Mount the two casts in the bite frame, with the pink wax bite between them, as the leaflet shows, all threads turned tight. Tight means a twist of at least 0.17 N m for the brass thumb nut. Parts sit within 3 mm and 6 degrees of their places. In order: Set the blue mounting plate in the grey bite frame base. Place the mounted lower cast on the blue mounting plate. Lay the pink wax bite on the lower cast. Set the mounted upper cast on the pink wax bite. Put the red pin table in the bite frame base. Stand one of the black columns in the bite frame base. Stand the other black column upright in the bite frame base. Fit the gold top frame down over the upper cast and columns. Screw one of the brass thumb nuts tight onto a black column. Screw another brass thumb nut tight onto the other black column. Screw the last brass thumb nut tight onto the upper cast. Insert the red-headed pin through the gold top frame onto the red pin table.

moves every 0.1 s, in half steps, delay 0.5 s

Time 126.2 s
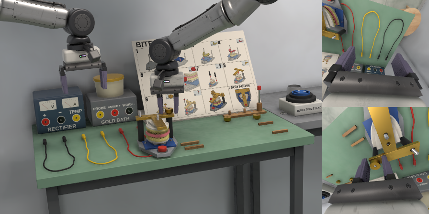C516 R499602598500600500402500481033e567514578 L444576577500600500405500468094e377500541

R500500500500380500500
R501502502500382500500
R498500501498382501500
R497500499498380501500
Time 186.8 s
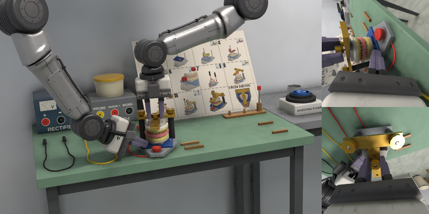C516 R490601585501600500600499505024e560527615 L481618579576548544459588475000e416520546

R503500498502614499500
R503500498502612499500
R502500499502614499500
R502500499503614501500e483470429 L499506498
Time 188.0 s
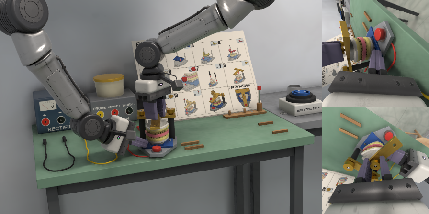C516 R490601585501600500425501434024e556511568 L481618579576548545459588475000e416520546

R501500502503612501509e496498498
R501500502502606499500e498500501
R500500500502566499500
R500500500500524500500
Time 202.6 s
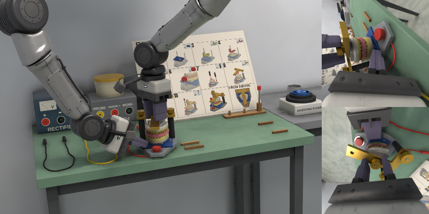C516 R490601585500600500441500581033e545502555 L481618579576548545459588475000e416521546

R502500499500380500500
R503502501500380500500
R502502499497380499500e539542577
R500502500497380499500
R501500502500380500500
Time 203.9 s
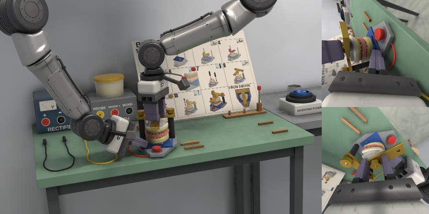C516 R490601585500600500482500402033e564523596 L481618579576548545459588475000e416521546

R500500500497380499500
R498500501499380498500
R498500501500382500500
R499500498498382501500
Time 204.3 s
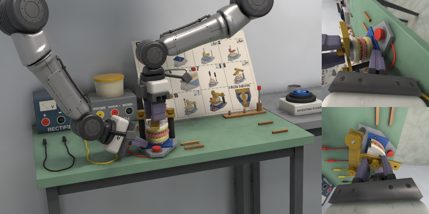C516 R490601585500600501565501424033e561527613 L481618579576548545459588475000e416520546

R502500499499380498500e443498572
R500500500499380498500
R498500501500382500500
R500500500500384500500
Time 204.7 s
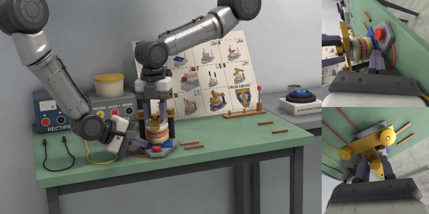C516 R490601585500600501600500501033e553528628 L481618579576548545459588475000e417520547

R500500500499394498500e464492526
R501500502499410498482e499500503
R503500498499432498500e510502494
R500500500500452500500e510502494
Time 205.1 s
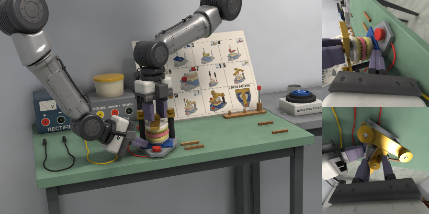C516 R490601585500600501562500578033e540527642 L481618579576548545459588475000e416521546

R500500500500474500500
hold
hold
hold
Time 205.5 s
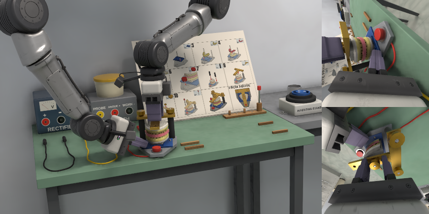C516 R490602585500600500500500600033e537527645 L481618579576548545459588475000e416521546

hold
R502500499500544500500
R502500499500590500500
R506500499500608500500
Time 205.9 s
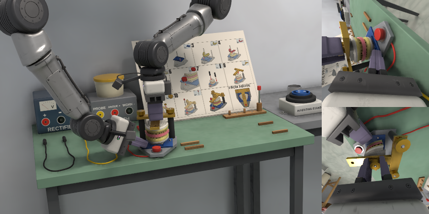C516 R490601585500600500489500599024e537527645 L481618579576548545459588475000e416521546

R504500500500610500500
R504500500500610500500
R504500500500610500500
R504500500500610500500
R504500500502610499500
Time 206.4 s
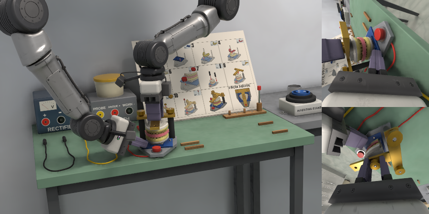C516 R490601585500600500539500592024e545528638 L481618579576548545459588475000e416521546

R504500500502610499500
R504500500500612500500
R505500501500612500500
R505500501499606498500
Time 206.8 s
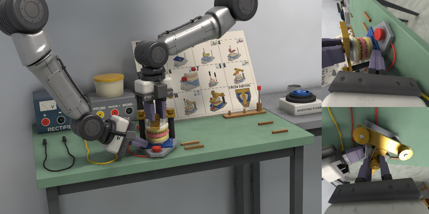C516 R490602585500600500593500536023e556528625 L481618579576548545459588475000e416521546

R504500500499580498500
R504500500502554499490
R504500500502540499500
R504500500500538500500
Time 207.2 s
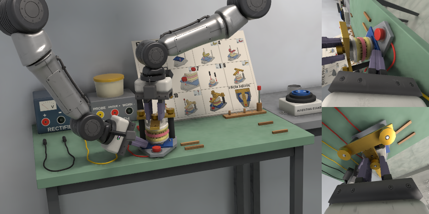C516 R490602585499600500591501458023e562526610 L481618579576548545459588475000e416521546

R504500500499536498500 L499508498
R504500500499542498500
R503500498500566500500
R503500498500594500500
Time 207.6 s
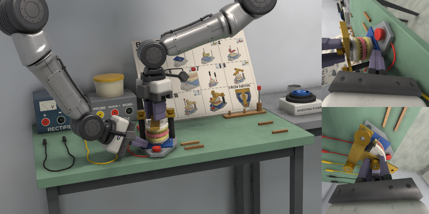C516 R490602585500600500563500422023e564524601 L481618579576548545459588475000e417521546

R504500500500608500500
R504500500499604498500
R504500500499572498500
R504500500499540498500
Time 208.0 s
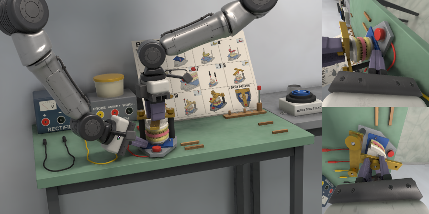C516 R490602585500600500532500405023e564522594 L481618579576548545459588475000e417521546

R504500500500524500500
R504500500500522500500
R503500501500496500500
hold
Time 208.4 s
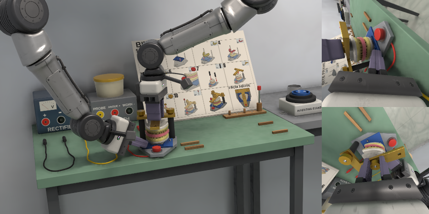C516 R490602585500600500465500406023e562517580 L481618579576548545459588475000e417521546

hold
hold
hold
R503500501500538500500
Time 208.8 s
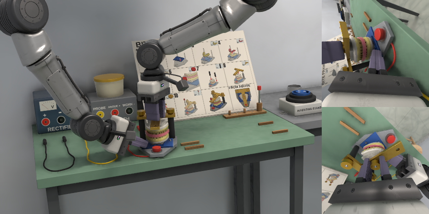C516 R490601585500600500456500410023e562516578 L481618579576548545459588475000e416521546

R503500501500572500500
R503500501500560500500
R501500502
hold
hold
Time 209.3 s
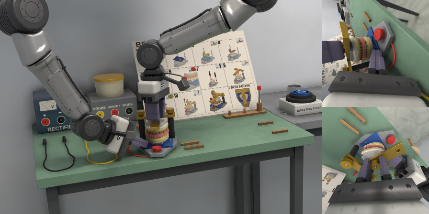C516 R490602585500600500450500413023e561516577 L481618579576548545459588475000e416521546

R500500504500502500510
hold
hold
hold
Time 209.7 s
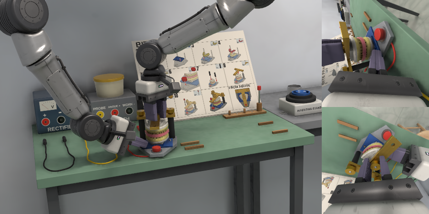C516 R490602584500600500430500429024e559513572 L481618579576548545459588475000e416521546

hold
hold
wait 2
R502480499 L499498498
R507462503500500500494 L499486498
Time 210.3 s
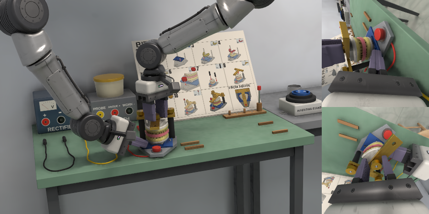C516 R490602585500600500429500429034e559513572 L481618579576548545459588475000e417521546

R528460523 L494474494
R550472547 L486464492
R569488564499502498500 L475454485
R577498570e567498541 L464446480499500503540
R580502573500502500500e569498549 L454446479496502512540
R582502574500502500500 L451448488491504524540
